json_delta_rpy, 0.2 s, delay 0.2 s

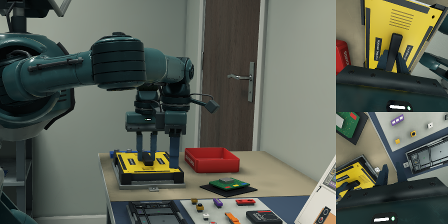R 391 -214 95, 0 0 -100, -19 -98 0, 23. L 360 6 56, 1 1 -100, -100 0 -1, 24. Base. Camera 160 -1318 371, 19 97 -14, 98 -19 3

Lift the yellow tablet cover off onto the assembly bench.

{"left": {"position": {"x": 0.3, "y": 1.1, "z": 9.0}, "grip": 0.09}}
